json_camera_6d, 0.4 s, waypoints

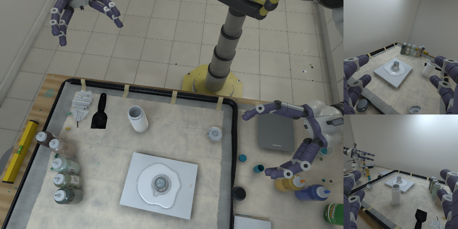R -323 -343 817, 41 86 -30, -91 38 -17, 202, tips 29 -117 235, 29 116 235, -29 116 235, -29 -116 235. L 292 92 677, -93 35 11, -32 -93 17, 172, tips 29 101 235, 29 -97 235, -29 -97 235, -29 97 235. Camera 991, -1 -39 -92
{"right": {"position": [-0.323, -0.343, 0.817], "rotation": [0.036, -0.340, -0.940, -0.910, 0.378, -0.171], "gripper": 0.202, "thumb": [0.029, -0.117, 0.235], "index": [0.029, 0.116, 0.235], "middle": [-0.029, 0.116, 0.235], "ring": [-0.029, -0.116, 0.235]}, "left": {"position": [0.292, 0.092, 0.677], "rotation": [-0.164, -0.125, -0.978, -0.325, -0.930, 0.173], "gripper": 0.172, "thumb": [0.029, 0.101, 0.235], "index": [0.029, -0.097, 0.235], "middle": [-0.029, -0.097, 0.235], "ring": [-0.029, 0.097, 0.235]}}

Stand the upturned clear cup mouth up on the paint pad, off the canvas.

{"right": {"position": [-0.323, -0.344, 0.817], "rotation": [0.035, -0.341, -0.939, -0.910, 0.377, -0.171], "gripper": 0.202, "thumb": [0.029, -0.117, 0.235], "index": [0.029, 0.116, 0.235], "middle": [-0.029, 0.116, 0.235], "ring": [-0.029, -0.116, 0.235]}, "left": {"position": [0.241, 0.112, 0.686], "rotation": [-0.249, -0.078, -0.965, -0.383, -0.908, 0.172], "gripper": 0.144, "thumb": [0.029, 0.088, 0.235], "index": [0.029, -0.079, 0.235], "middle": [-0.029, -0.079, 0.235], "ring": [-0.029, 0.079, 0.235]}}
